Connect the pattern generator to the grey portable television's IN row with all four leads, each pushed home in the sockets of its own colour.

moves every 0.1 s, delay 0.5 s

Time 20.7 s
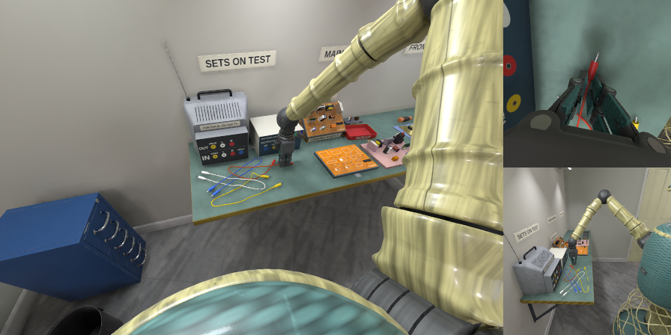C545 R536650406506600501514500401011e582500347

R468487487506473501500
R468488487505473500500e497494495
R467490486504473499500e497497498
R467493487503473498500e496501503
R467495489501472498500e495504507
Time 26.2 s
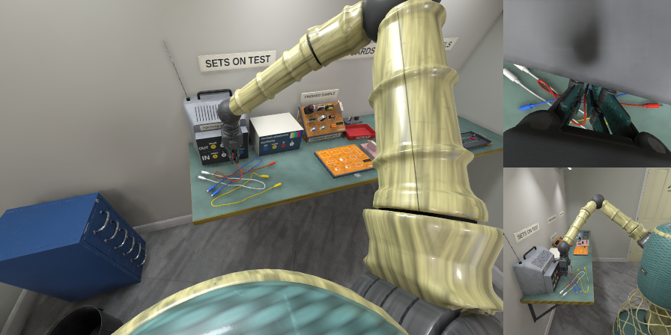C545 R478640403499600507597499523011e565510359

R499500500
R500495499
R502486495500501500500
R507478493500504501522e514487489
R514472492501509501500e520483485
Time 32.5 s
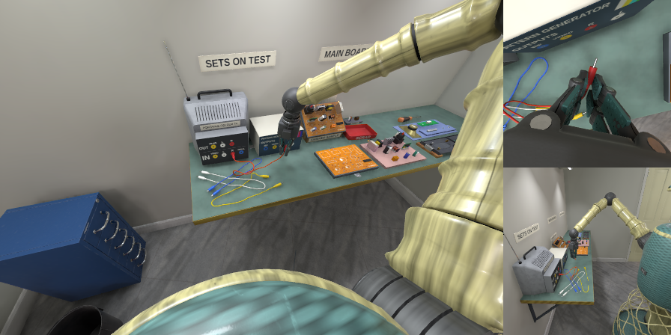C545 R535632407499600505596503471010e610506338

R500519513499492500500
R498516510500496500500
R498508505
hold
hold
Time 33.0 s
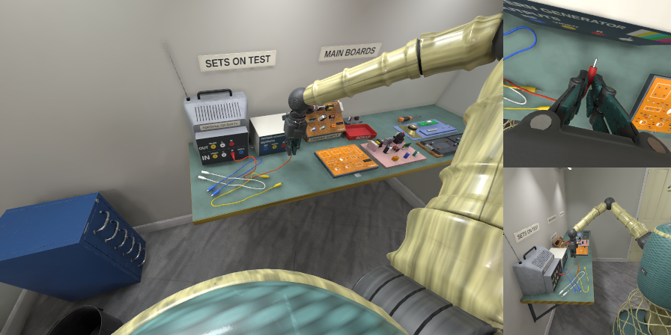C545 R542636411500600500598500518010e617516340

R499499500
R498499501
R496498502501500500500
R496498503
R497498504
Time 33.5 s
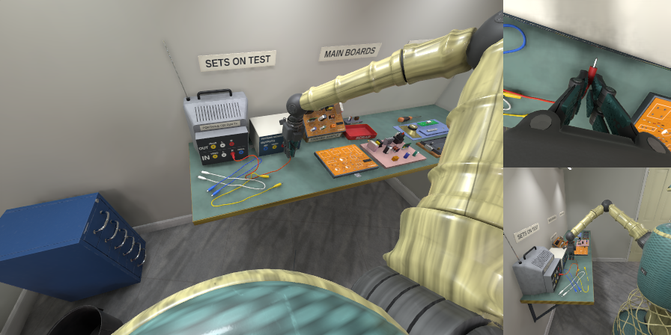C545 R542642415500600499596500526010e615520344

R498499505
R498500505
R498500505
R498499505
R498499505e498503503
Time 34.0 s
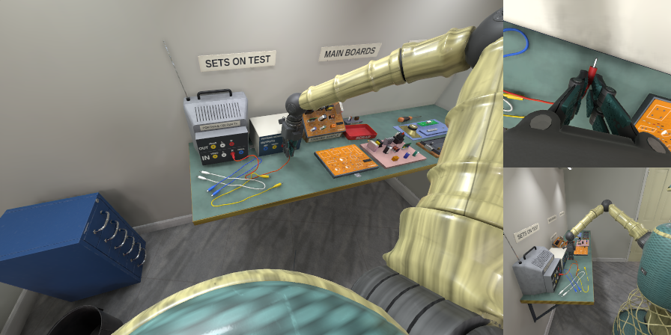C545 R541642416500600500596500526010e614520345

R498500506e498504503
R498500506e498503503
R498500506
R497500507
R497500508
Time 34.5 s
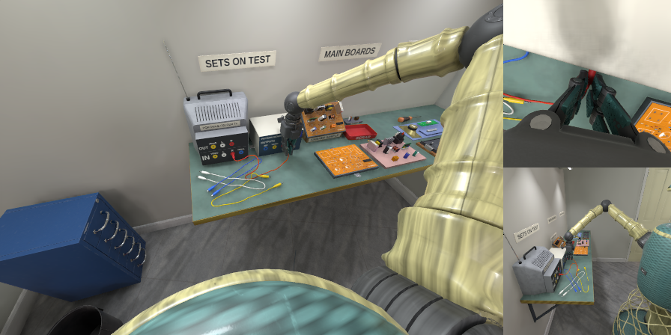C545 R540642419500600500597500526010e612520346

R497500509
R497500509
R497500511
R499501501500500500500
R499501501501500500500
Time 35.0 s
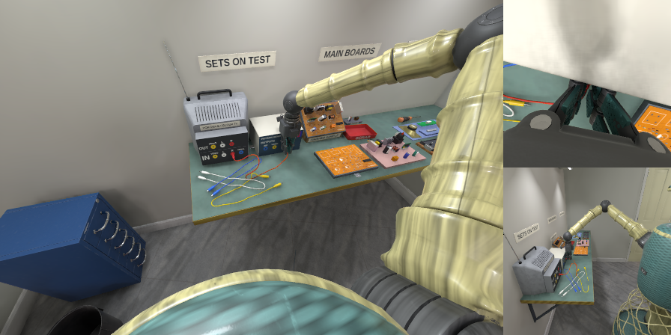C545 R540642421500600500596500526010e611521348

hold
hold
hold
hold
R499500500
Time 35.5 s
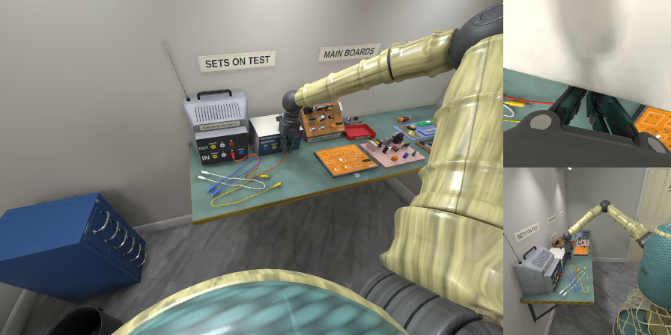C545 R539642422500600499596500526010e610521349

hold
R499500499
hold
R500500499
hold
R499500499500500500511
hold
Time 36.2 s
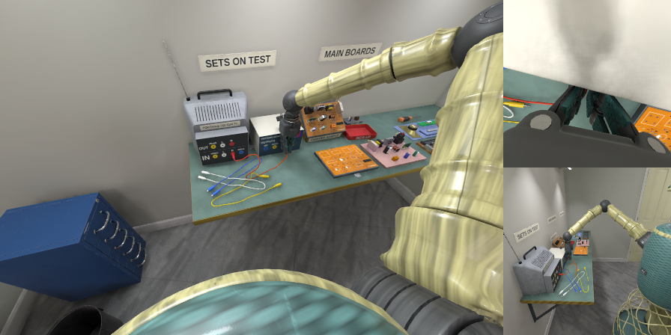C545 R540642421500600500597500526010e610520348

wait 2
R499498500
R499489497501501500500
R500479492501503500523
R498472484503508501500e510483482
R495470479505514501500e510478478
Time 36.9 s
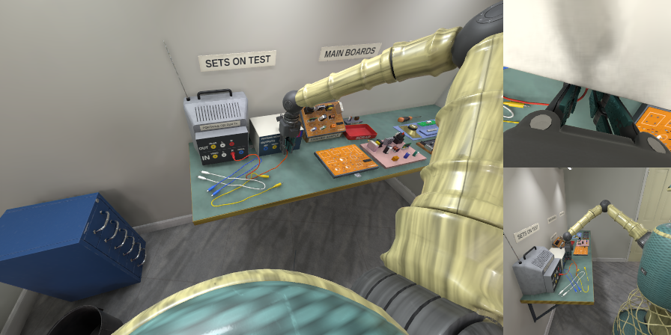C545 R539642421500600500596500526021e610520348

R491475476506520501500e503473478
R488482475507525502500e495470480
R486488475508527503500e489469482
R485491476507528504500e484469484
R484494478505529505500e479472488
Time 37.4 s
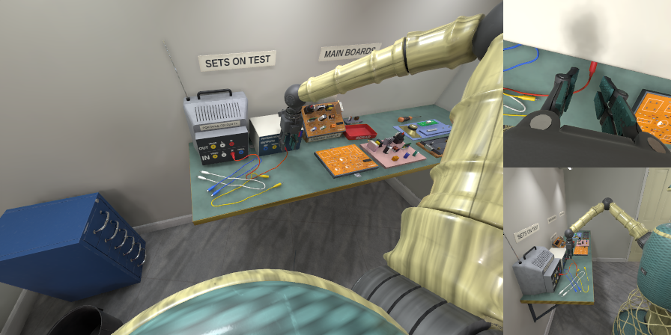C545 R539633417499600504598500518045e613516343

R483496480503530506500e475474491
R481499482501530506500e473478495
R480502483498529506500
R479505484496529505500
R479506486495529504500e469490506
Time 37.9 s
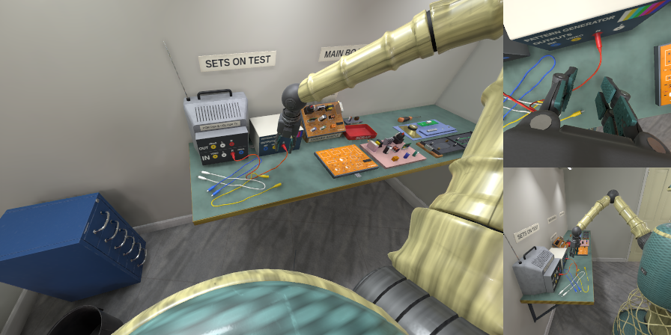C545 R532625404499598517595506470044e609499332

R478508487494529504500e471494508
R478509487493529504500e471497510
R479512488493528502500e470499512
R480516489493527501500
R483523490494523501500
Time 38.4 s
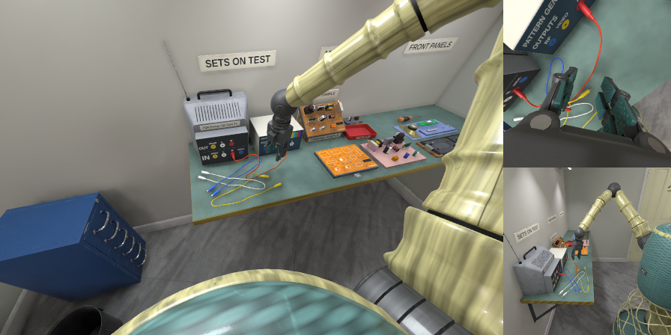C545 R522626394499599516564513424044e593488330

R486527492495518501500
R492525495497510501500e481511515
R497520498499504500500e489510512
R499511499
hold
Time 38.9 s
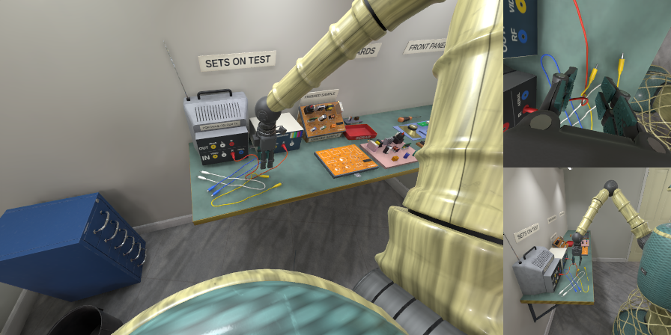C545 R510633388501600504516504401044e576486336

R500499500
hold
hold
hold
R505501499504499501490
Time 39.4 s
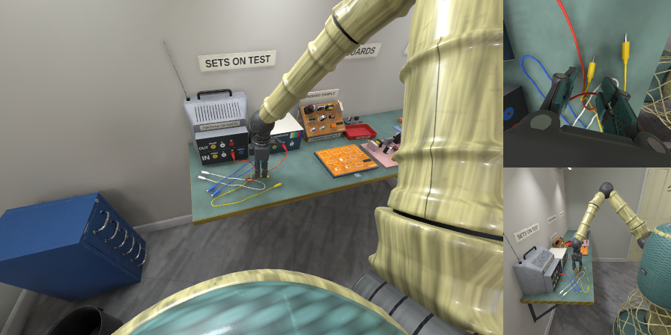C545 R507644386501600500502500400044e566490343

R512504499508497501490
R516506498510495501490e471481485
R515506498510495501500e455479483
R511507499508497501500e455485487
R506508499504498500490e465495495
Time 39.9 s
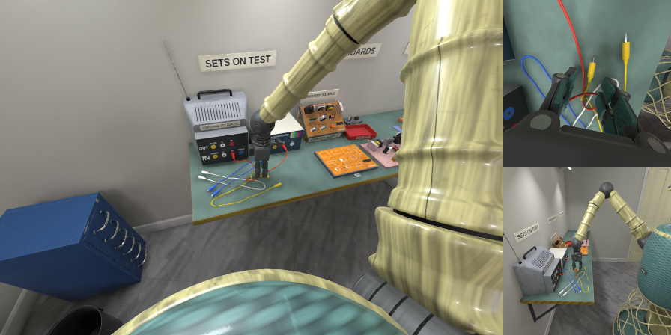C545 R507643386500600501503501400044e566490343

R503511500501499499490e472502501
R501512500500500499495
R498508500
R496502499501500500497
R491502499
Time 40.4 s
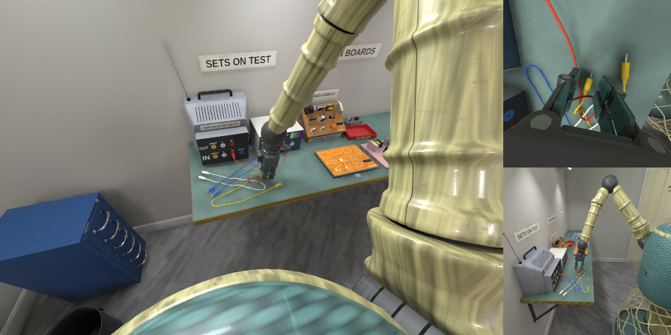C545 R515647386497599517509517402031e551482337

R486502498
R484501498
R485502498
R490502499
R495502500
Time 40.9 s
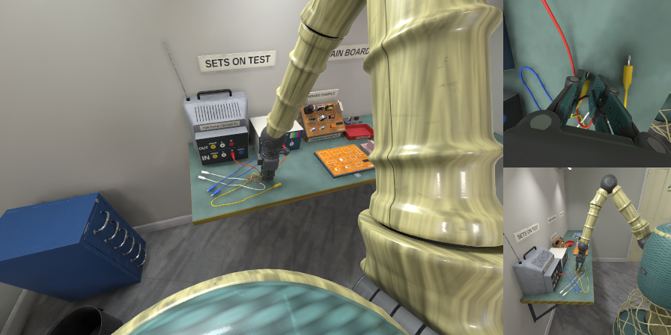C545 R514651385498598518510518402018e540483337

R498503500500500500491
R498502500500500500491
R498502501500501500492
R499502501500500500494
R499502501500500501494
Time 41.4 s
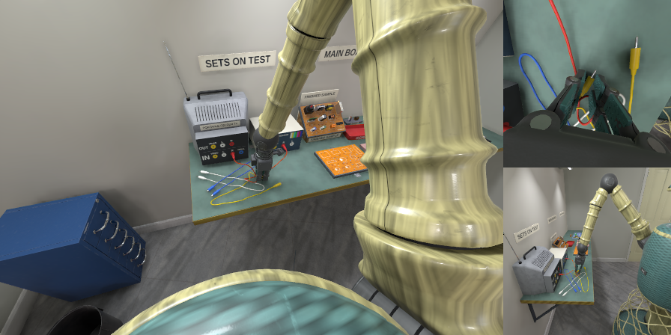C545 R508651385498598518510518402018e535483337

R499502501500500501495
hold
hold
hold
hold
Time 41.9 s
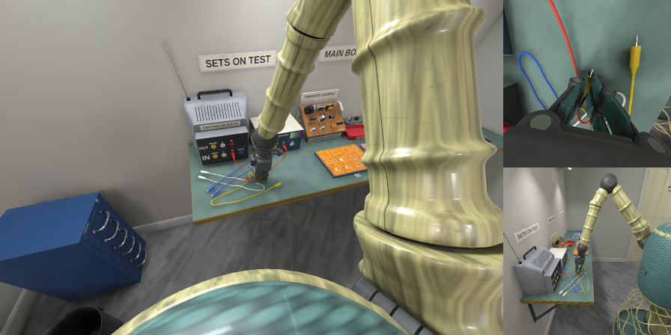C545 R508651385498599517510517402011e535483337

R508497502499499500500
R517493504498497499500
R526492504496495499500e561504507
R531494505494494499500e571510508
R533498506493493499500e568514507
R532500505493493498500e561517506
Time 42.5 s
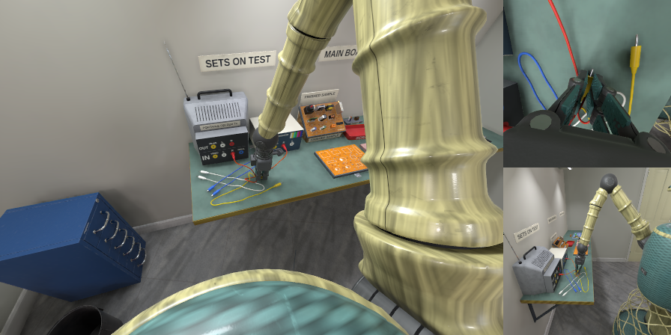C545 R508651385498599517509517402011e535483337

R531502506494493498500e553518504
R531504506495494498500e544518503
R526506505496496499500e531515503
R518507504498497499510e518510503
R508505502e506505503
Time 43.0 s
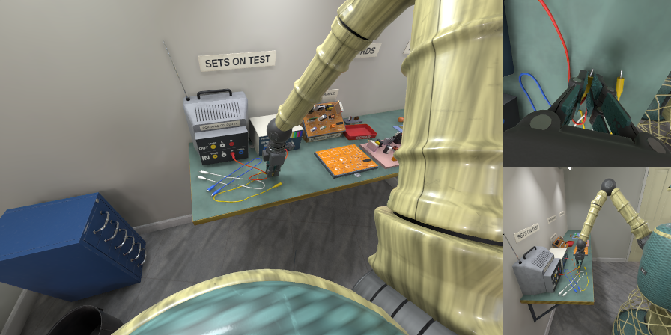C545 R522648387498600509519509402011e565486339

R501501501500500500500e500501501
hold
R499498500
R497489499
R494481498
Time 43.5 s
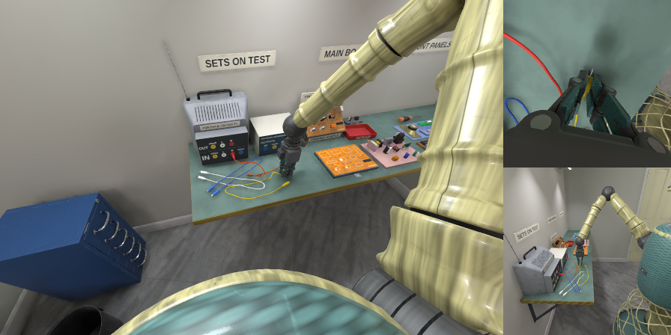C545 R536650390499600500529500404011e587495341

R490481496
R487487496e497494495
R491495497
R497499499
hold
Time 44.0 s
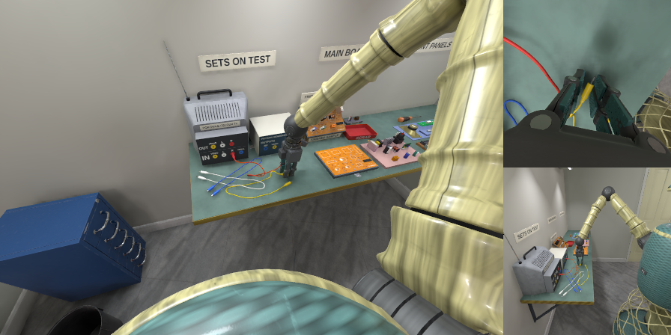C545 R537649390499600500529500404021e587494340

hold
R497504499500508500507
R494509499500516499500
R494513499500515499500
R496515499500509500500e485505510
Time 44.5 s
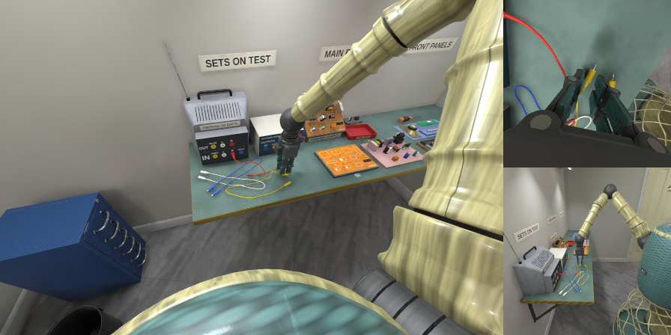C545 R532643389500600500529500404021e587491337

R499515499500504500500e493507510
R500513500e494507508
R499507500e496504504
R499502499500500500472e499501501
Re499500501
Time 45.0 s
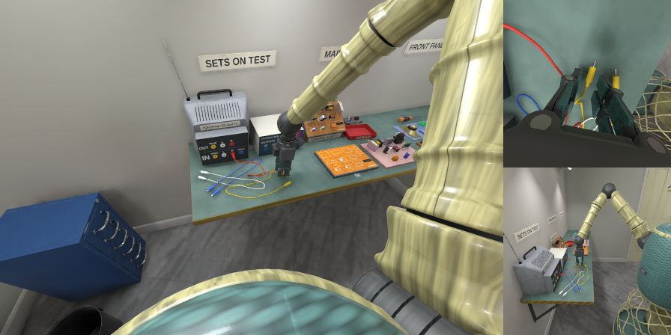C545 R531647389500600500512500401028e579490340

hold
hold
hold
hold
R500490500500499500500
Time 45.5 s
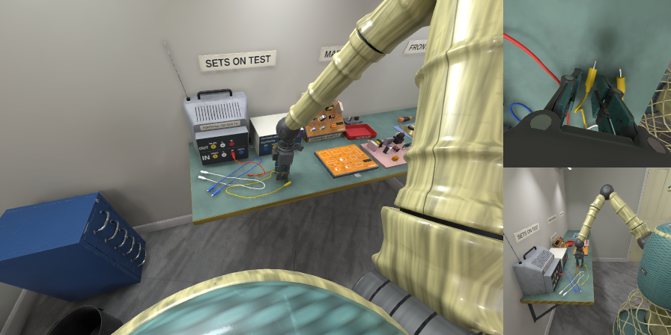C545 R530652389500600500509500400028e576493343

R500480501500497500500
R499473502501491500500
R498472503502485500500e524493485
R498476505502479500500e527498488
R499482506502475500500e524503492
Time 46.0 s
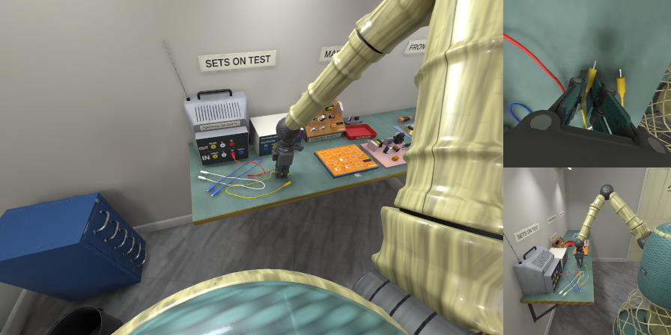C545 R530652388500600500509500400010e576493343

R498487507503473500500e522506495
R497490507503472499500e520507498
R497491506503471499500e519509499
R498492506502471498500e519510500
R498494507501472498500
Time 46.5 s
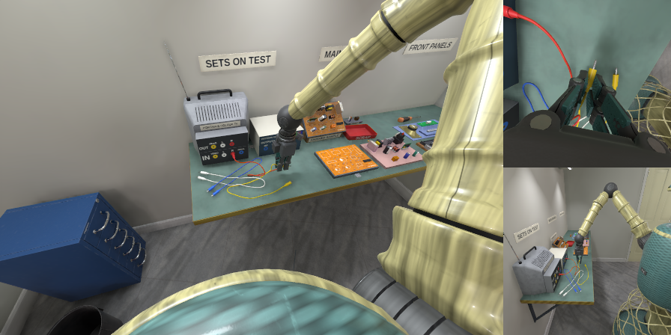C545 R530640390500600502530502405010e585489336

R499496508500472498500
R501498510499471498500e519518505
R503499511499471498500e520521507
R505500513498472499500e518521508
R505501515497472499500e514521509
